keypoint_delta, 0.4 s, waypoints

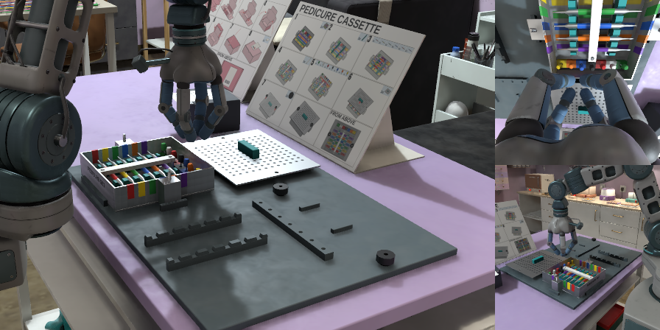R -89 433 1183, 4 100 -5, 25 4 97, 19, tips 0 -19 157, 18 0 157, 0 20 158, -18 0 158. Base. Camera 544, 1 39 92, 100 -2 0

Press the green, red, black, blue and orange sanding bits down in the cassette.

R501505522494501516492498507t500500500i499500500m500500500r500500500 B500500500
